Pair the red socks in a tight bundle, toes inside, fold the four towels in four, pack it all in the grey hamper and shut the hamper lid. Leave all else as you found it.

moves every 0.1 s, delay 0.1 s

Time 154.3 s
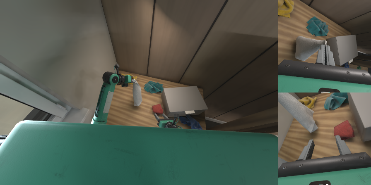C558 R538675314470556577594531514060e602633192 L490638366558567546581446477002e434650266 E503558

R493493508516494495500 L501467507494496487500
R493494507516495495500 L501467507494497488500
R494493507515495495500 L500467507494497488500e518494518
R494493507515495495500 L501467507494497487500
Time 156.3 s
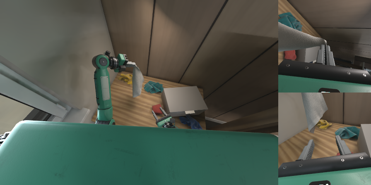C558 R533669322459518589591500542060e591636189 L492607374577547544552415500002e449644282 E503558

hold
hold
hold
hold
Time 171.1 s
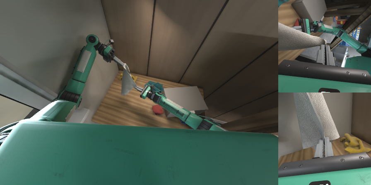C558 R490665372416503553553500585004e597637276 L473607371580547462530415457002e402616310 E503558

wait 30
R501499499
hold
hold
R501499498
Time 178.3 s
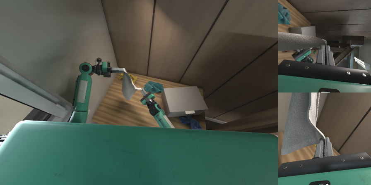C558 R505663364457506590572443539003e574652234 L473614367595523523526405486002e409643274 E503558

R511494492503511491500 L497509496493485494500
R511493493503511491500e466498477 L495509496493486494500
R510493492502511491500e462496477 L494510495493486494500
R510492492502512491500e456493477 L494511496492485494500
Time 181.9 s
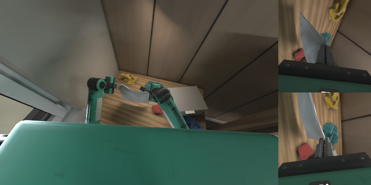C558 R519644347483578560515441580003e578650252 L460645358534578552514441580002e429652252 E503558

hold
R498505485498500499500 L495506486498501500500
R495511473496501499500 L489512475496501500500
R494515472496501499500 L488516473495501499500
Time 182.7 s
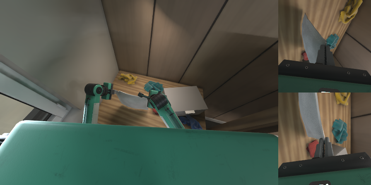C557 R517653338485584553515449585003e578651246 L456655349536583543515449585002e426652244 E503558

R502519510494500501500 L502519510493500502500
R503517515494500501500 L503516515494500501500
R505516520495500501500 L504515520495500501500
R505516523495500501500 L504516523495500501500
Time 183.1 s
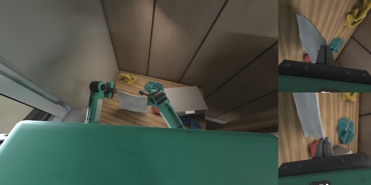C558 R518662343484588545516458589003e577651248 L456663354535587535516458589002e427652250 E503558

R505516524495500501500 L505516525495500501500
R505516523495500502500 L505517524495500501500
R505517522495500502500 L505517523495500501500
R505518522495500501500 L504517522495499501500
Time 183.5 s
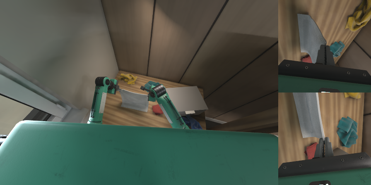C558 R520669353482591538517465592003e576650256 L458671364533590528517465592002e429651260 E503558

R505518522495500501500 L504517522495499501500
R505518522495500501500e493495521 L504517523495500501500
R505517522495500501500e492494521 L504517523494500502500
R505517521495500501500e493494522 L504516522495500502500
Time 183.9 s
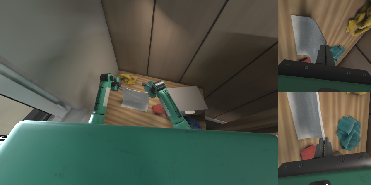C558 R521677363481593531517472595003e574648264 L460679374532592521517472595002e431648271 E503558

R505515521495500501500 L504515521496500501500
R505514520496500501500 L504514520496500501500
R504514520496500500500 L505513520496500501500
R504515519496500500500 L504513519496500501500
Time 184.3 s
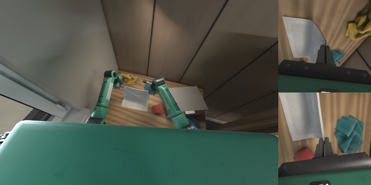C558 R523684372480595524517479596003e572646272 L462685383531594515518479596002e434644282 E503558

R504513519497500501500 L504513519496499501500
R505512519497500501500 L503513519496499501500
R505511517497500501500 L504511517497500501500
R503506510498500500500 L502506510
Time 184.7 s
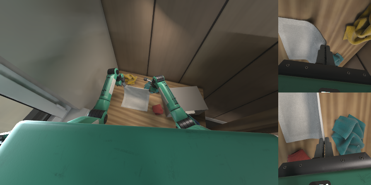C558 R525690380479596519518485597003e569642281 L463692391530595509517485597002e436639293 E503558

L501501503499500500500
R500498498
hold
hold
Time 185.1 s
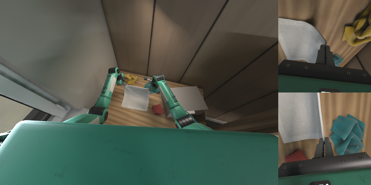C558 R525691382479596518517486597003e569641284 L464693393530595508518487598002e437636296 E503558

hold
R500500500
R500500500
hold
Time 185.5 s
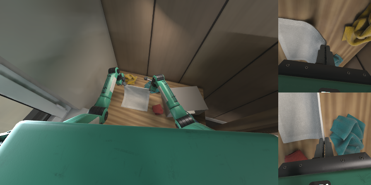C558 R525691382479596518518486597003e569640284 L464693393530595508518487598002e437636296 E503558

hold
R498501488503500500500 L497501487503500500500
R496503478506500499500 L495503477506500499500
R495505471507500499500 L494505469507500499500
R494504472507500499500 L494505470507500499500
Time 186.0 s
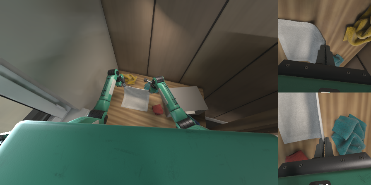C558 R524692377479595521517482597003e570643278 L463694388530595512518482597002e436640289 E503558

R494507472507500498500 L494508471507500499500
R494509474508500498500 L494509473507500498500e490513463
R495510474508500499500e501509467 L494510473508500498500
R495511474508500499500 L494511473508500498500
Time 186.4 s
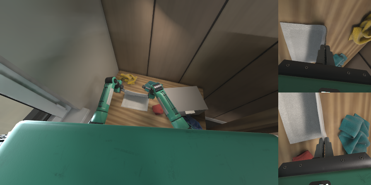C558 R522695367481593531517472594003e572648265 L460697378532592522517472595002e433647274 E503558

R495510476507500499500 L495511474508500499500
R496511478507500499500 L496512477507500499500
R496513481507500499500 L497513480507500499500
R496515482507500498500 L496514482507500499500
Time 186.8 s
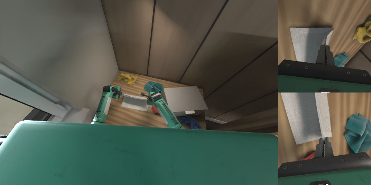C558 R520700358483590541517462591003e573651253 L458702368534589531516462591002e431651258 E503558

R497515484507500498500 L496515483507500499500
R497515484507500499500 L496515485508500498500
R497514486507500499500 L497514486507500498500
R498514487507500499500 L498514487507500499500
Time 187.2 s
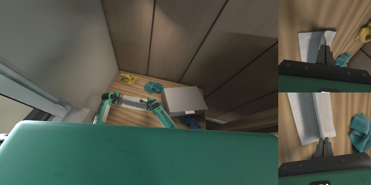C558 R519707351485585550516452587003e574652243 L457708361535585540516453587002e429652247 E503558

R498513489506500499500 L499513489506500499500
R498513490505500499500 L498513490506500499500
R498512491505500499500 L498513491505500499500
R499512491505500499500 L498513491505500499500
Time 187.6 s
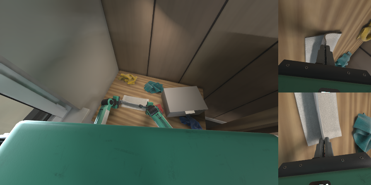C558 R518713347486581557515445582003e573652237 L456714356537580547515445582002e429652240 E503558

R499512492505500499500 L499512492505500499500
R499511494505500499500 L499510493505500499500
R500506496 L500506496
L500502498502500500500
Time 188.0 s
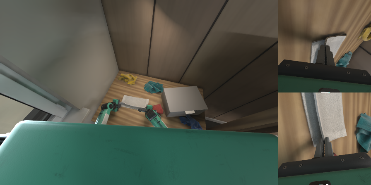C558 R517718344487577562514439578003e571652232 L455719354538576552514439578002e428652236 E503558

R501500499
hold
hold
hold
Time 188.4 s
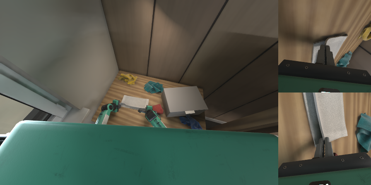C558 R517718344487577563514439578003e570652232 L455720353538576553514438577002e428652236 E503558

hold
R500499499 L500498499
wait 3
R500499499500500500507 L500499499500500500510
L500499499500500500508
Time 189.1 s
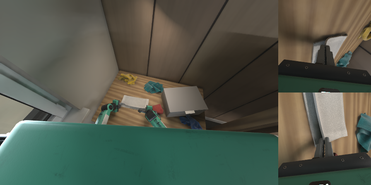C558 R517718344487577563514439578003e570652232 L455720353538576553514438577002e428652235 E503558

hold
hold
hold
hold
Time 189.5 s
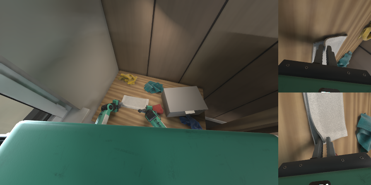C558 R517718344487577563514439578010e570652232 L455720353538576553514438578010e427652235 E503558

R501498498501500500507 L500499499500500500507
L500498498
R501494493500500500500 L498493494
R502485486 L494486488
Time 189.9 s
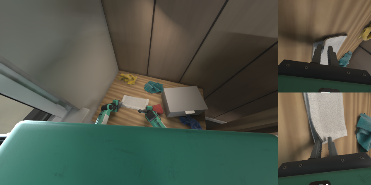C558 R517718343487576563514438577017e570652231 L455719353538576553514439578017e427652235 E503558

R503480484499501501500 L491481486499500501500
R504480487496502501500e502499489 L490480489497501502500
R505482494493505502507e497500498 L491481496495502503504
R505484498489507502500 L492483500492503505500
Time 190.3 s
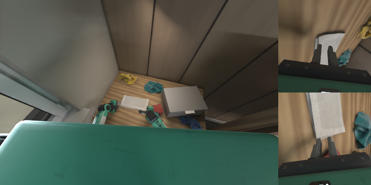C557 R519710338487579560516441579017e572652226 L451712349537578551516441579017e425651231 E503558

R504485501487508503511 L492484502490504506505
R504485501486509503500 L492484502490504507500
R505486500487509503505 L491484501490504506503
R505486500487509503500 L491484501490504506500
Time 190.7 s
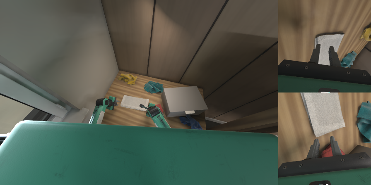C558 R521705338490588546528458586035e570652229 L448706349532587538525454585027e422651235 E503558

R505487502487509503505 L490485502490504506503
R505488505486508503500 L490486503490503507500
R504491504489506503500 L492489503492503505500
L497494501
